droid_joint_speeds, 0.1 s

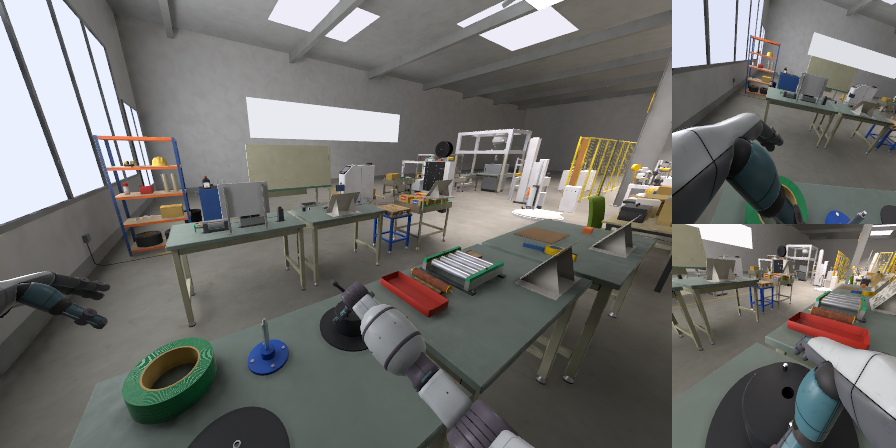R joints 45 27 -21 79 2 -73 88, 875 -390 80, 40 19 -90, 43 -90 0, 119, tips 21 -43 131, 30 160 130, 6 161 131. L joints 51 61 -23 113 62 -61 73, 724 309 415, 29 -65 -70, -92 -38 -4, 119, tips 21 14 152, 30 -130 154, 6 -130 154. Torso joints 554. Base. Camera 136 -33 739, 89 -35 -30, -36 -93 0

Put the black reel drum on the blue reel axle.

[0.00, 0.00, 0.00, 0.00, -0.01, 0.02, 0.01, 0.00, 0.000, 0.000, 0.000, 0.000, 0.000, 0.000, 0.000, 0.000, 0.000, 0.02, 0.02, -0.16, -0.21, 0.14, 0.21, -0.28, 0.00, 0.000, 0.000, 0.000, 0.000, 0.000, 0.000, 0.000, 0.000, 0.000, -0.005, 0.000, 0.000, 0.00]
